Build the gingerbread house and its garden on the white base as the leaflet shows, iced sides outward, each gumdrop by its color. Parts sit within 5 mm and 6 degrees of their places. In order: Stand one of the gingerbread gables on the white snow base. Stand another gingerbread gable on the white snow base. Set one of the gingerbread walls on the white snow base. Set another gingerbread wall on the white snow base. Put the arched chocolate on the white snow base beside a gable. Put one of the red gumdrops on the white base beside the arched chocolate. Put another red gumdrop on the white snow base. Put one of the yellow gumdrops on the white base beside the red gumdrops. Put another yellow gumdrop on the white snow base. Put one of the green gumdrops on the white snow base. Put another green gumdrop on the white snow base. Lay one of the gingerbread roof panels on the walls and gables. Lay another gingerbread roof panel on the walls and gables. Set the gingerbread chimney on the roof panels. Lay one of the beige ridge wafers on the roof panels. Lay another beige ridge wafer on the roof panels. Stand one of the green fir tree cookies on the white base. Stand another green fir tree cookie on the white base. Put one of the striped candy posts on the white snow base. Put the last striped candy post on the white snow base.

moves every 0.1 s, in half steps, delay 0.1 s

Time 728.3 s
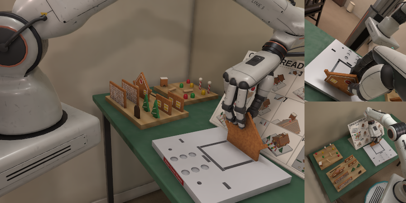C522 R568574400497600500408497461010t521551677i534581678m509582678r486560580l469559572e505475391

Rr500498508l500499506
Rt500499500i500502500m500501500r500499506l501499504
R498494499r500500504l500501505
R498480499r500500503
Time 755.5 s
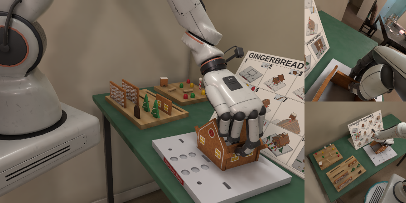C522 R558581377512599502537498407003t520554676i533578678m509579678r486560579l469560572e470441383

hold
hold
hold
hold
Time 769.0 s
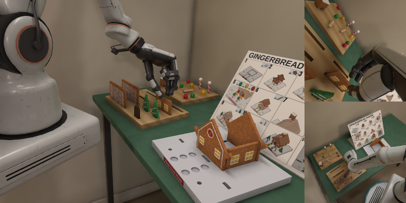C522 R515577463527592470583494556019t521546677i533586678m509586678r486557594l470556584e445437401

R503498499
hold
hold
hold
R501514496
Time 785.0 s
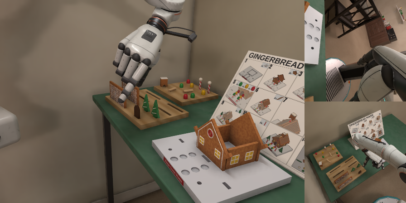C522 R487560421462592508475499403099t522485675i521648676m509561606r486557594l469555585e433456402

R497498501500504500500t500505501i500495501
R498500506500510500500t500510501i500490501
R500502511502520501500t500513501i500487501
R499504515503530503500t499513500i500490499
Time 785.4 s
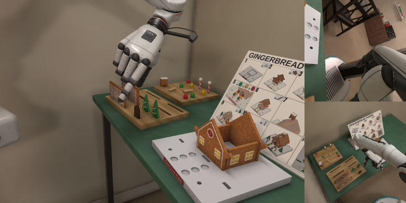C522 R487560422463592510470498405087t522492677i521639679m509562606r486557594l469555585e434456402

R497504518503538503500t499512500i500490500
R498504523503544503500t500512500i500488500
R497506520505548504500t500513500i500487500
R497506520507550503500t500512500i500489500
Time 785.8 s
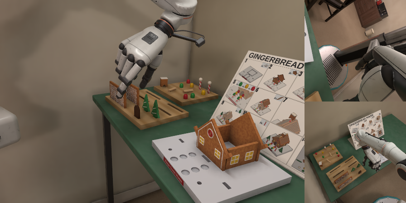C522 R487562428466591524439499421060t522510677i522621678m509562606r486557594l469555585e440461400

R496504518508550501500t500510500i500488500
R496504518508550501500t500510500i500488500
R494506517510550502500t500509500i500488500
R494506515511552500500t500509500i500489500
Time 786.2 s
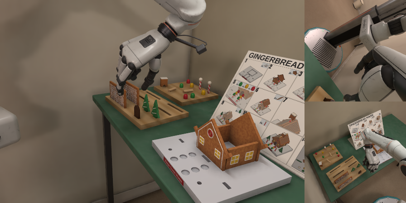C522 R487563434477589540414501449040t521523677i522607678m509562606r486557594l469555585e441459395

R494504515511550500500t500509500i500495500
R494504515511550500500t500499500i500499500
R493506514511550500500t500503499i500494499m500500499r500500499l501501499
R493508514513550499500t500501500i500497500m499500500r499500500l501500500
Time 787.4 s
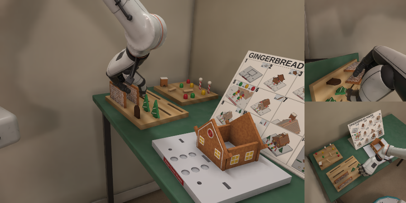C522 R488570445535578552416502554024t522535676i521598678m509562605r486557593l470556584e425444382

R491518512508544496500
R493518508506538496500
R492518505504532495500
R492518504504526495500
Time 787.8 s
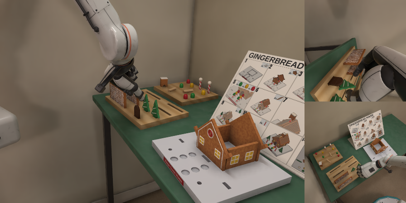C522 R488575447552575540439500579026t521534677i521599678m509562605r486557593l470556585e418440382

R493518502501518496500
R496516499501510498500
R496512499
hold
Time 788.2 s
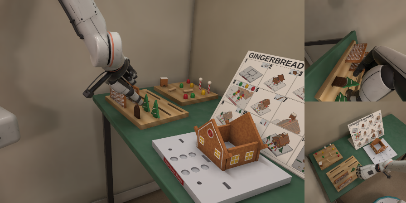C522 R487578447556574536447500585026t521534677i521599678m509562605r486557593l470556585e419440383

hold
hold
R501518498
R501536498500502500500
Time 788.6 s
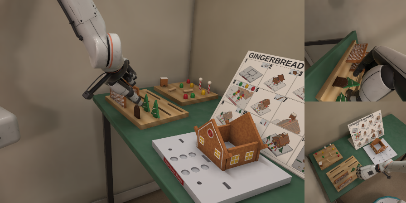C522 R487580447556574536446500584026t521534677i521599678m509562605r486557593l470556585e420441383

R501540498
R501532498
R501522498
R498512499
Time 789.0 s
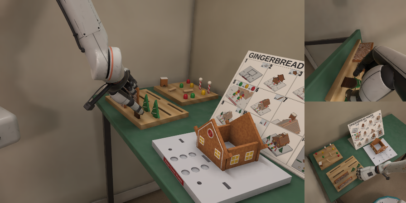C522 R488588447557574536447500585026t521534677i521599678m509562605r486557593l470556585e426445385

R498506499
R498500499
hold
hold
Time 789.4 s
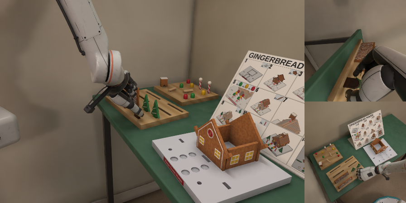C522 R488589447557574535447500585026t521534677i521599678m509562605r486557593l470556585e427445385

Rt500504500i500497500
Rt500506500i500495500
Rt500506500i500495500
Rt500505500i500495500
Rt500504500i500495500
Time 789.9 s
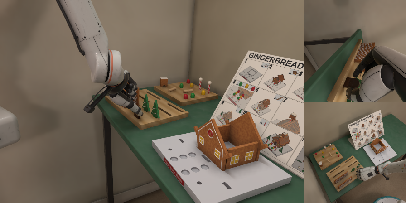C522 R488589447557574535447500585018t521539677i522595678m509562605r486557593l470556585e427445385

Rt500504500i500495500
Rt500501500i500499500
Rt500504499i500495499m500500499l500500499
Rt501509497i501490497m500500496r500501496l500500497
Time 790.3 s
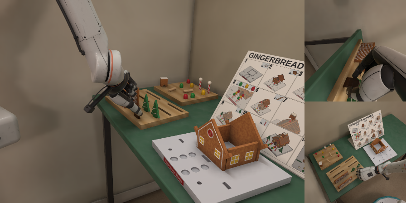C522 R488589447557574535447500585015t521541677i522592679m509562605r486557593l470556585e427445385

Rt501512496i502487496m500499495r500500496l501500496
Rt501512497m500500495r500500496l501501496
Rt501513497i502488497m500500495r500500496l501501496
Rm500500496r500501496
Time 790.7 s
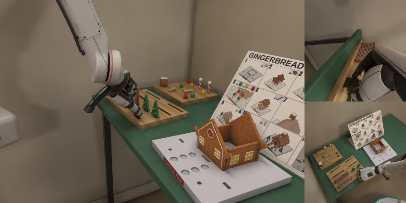C522 R488589447557574535447500585013t521542676i522590678m509562599r486557588l470556580e427445385

Rm500500496r500501496l501501497
Ri501488497m500500496r500501496l500501497
R498496499
R498484499m500500496r500501496l500501497
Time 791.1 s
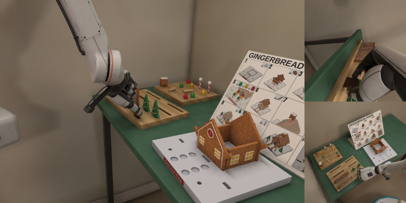C522 R488588447557574535447500585013t521543676i522590678m509562594r486558584l470558576e427445385

R499466497m500500496l500501497
R502446490
R508434479m500502498r499502498l500501498
R520436452
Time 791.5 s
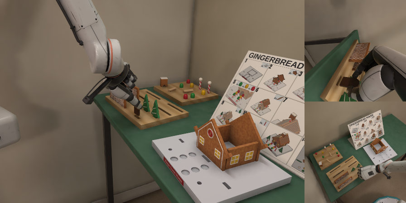C522 R488578445557574536447500585013t521543676i522590678m510563590r486559580l469559573e418440381

R532448425
R542458411499502497500
R546468410500504494500
R549472409499506491500
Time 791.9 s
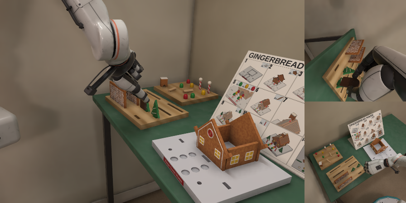C522 R496568427559572536448500585013t521543676i522591678m510564589r486560580l469559572e414438374

R551476408499508491500
R554480411499508491500
R559482411498508493500
R562486414498508495500
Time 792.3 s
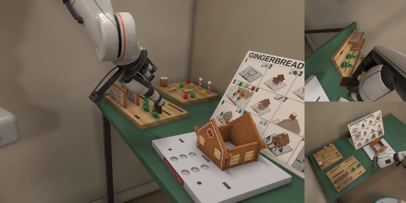C522 R509563408565568533452503588013t521543676i522591678m510564589r486560580l469559572e416439367

R565492417499510497500
R572498422499510502500
R577502426500510504500
R581512438500508506500
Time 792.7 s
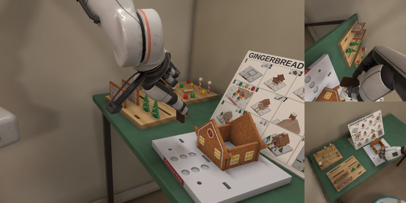C522 R524562390566569530458502591013t521543676i522591678m510564589r486560580l469559572e425444360

R578524452499508508500
R559540473
R534552489499504502500
R514554497
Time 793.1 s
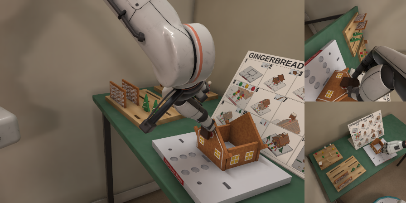C522 R537569383563572528460499592013t521543676i522591678m510564589r486560580l469559572e435452357

R503550499
R496538500
R496528500
R497512501
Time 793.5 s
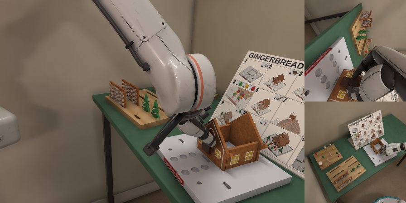C522 R538580383563572527461499592013t521543676i522591678m510564589r486560580l469559572e442458355

R497502501
R497498501
hold
hold
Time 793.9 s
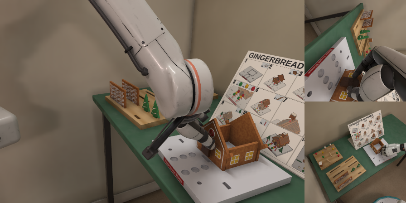C522 R538580383564572527461500592013t521543676i522591678m510564589r486560580l469559572e442458355

hold
R500500500
R500504500
R499508502
R499510502
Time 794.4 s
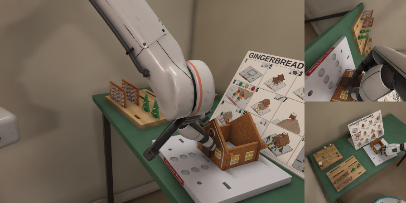C522 R538581383564572527461500592013t521543676i522591678m510564589r486560580l469559572e442459355

R502510501
R502508501
R499508502
R497508501
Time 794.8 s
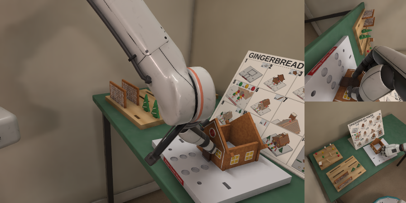C522 R539584383564572527461500592013t521543676i522591678m510564589r486560580l469559572e444461355

R497508501
R498510499
R498510499
R498508499
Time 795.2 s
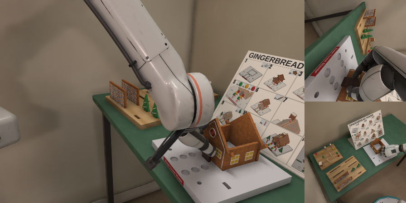C522 R539587383563572527461500592013t521543676i522591678m510564589r486560580l469559572e445462354

R498506499
R497506501
hold
hold
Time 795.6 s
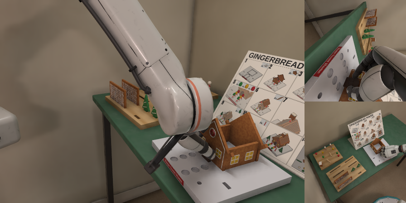C522 R539588383564572527461500592013t521543676i522591678m510564589r486560580l469559572e446463354

hold
hold
Rt500506499i501494499
Rt500499500i500499500
Ri500501500
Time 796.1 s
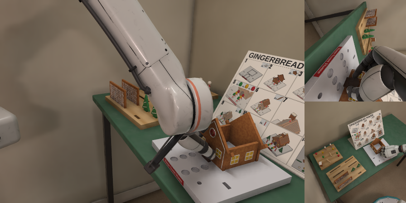C522 R539588383564572527461500592015t521542677i521591678m510564589r486560580l469559572e446463354

Rt500499500i500501500
Rt500498500i500502500
Rt500497500i500503500
Rt500492500i500507500m500498504r500500504l501498504
Rt500494500i500506500m500499505r500498505l500498504
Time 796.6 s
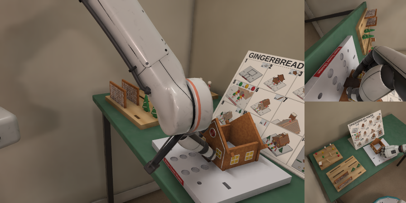C522 R539588383564572527461500592019t521539677i522594678m510564590r486560580l469559572e446463354

Rm499497511r500496506l501497508
Rm499499510r500498508l500499505
R498490499m499500509r500500506l501499503
R498474499m500500503r500500506l501500502
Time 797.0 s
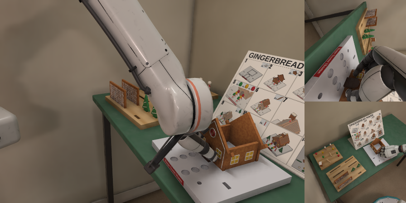C522 R539588383564572527461500592026t521534676i522600678m509561601r486557589l469556580e445462354

R498456499m500501503r500500503l501500502
R497438501r500500503l500500502
R497422501498500499500l500500503
R499408504497498497500r500500501
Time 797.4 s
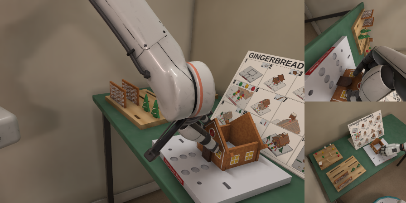C522 R539577383564572527461500592026t521534677i522600678m509562605r486557593l469556582e439455356

R498414510493490491500
R497436518485480484500l501499501
R500452530482474480500
R499462538485472484500
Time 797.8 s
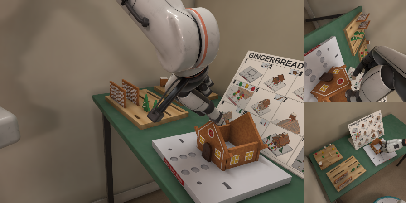C522 R539561386568568527453512587026t521534677i522600678m509562605r486557594l470555585e431448360

R501470539486474491500
R501474539491480497500
R500478534494484498500
R500484523498490499500
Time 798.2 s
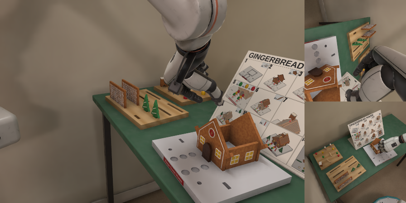C522 R539555394567566533441522577026t521534677i522600678m509562605r486557594l470555585e431447363

R499490515499494502500
R498494506
hold
hold
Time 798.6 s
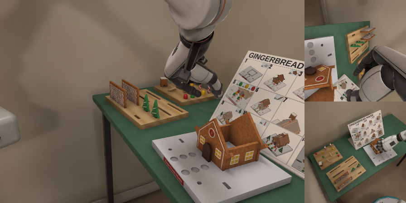C522 R539553397565567535436523574026t521534677i522600678m509562605r486557594l470555585e431447365

hold
B504500500
B516499500
B531498500
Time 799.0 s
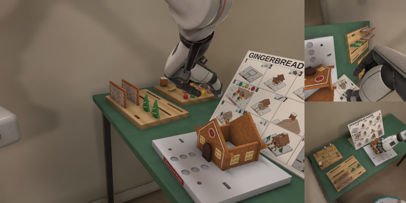C522 R540552399565567536436523574026t521534677i522600678m509562605r486557594l470555585e433447367

B544497500
B552497500
B554497500
B547497500
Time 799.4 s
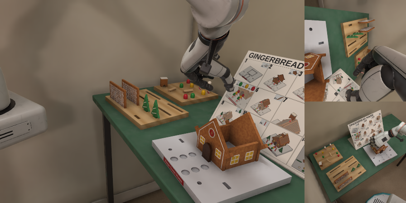C522 R553553413565567535436523574026t521534677i522600678m509562605r486557594l470555585e443447378

B537498500
R495496496501500498500 B522499500
R494496498
hold
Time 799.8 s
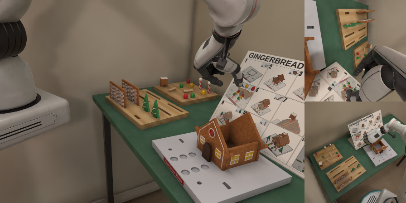C522 R562553424565567535436523574026t521534677i522600678m509562605r486557594l470555585e453447391

hold
hold
hold
hold
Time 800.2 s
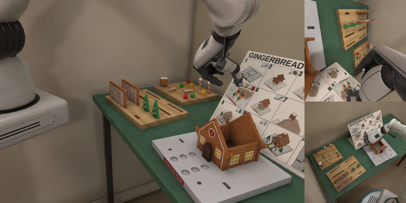C522 R562553424566567535437523574026t521534677i522600678m509562605r486557594l470555585e453447391

hold
Ri499500500
Rt500491502i499510502
Rt500475503i499524502
Rt500462501i500539499
Rt501462497i501536496
Rt501475496i501523496
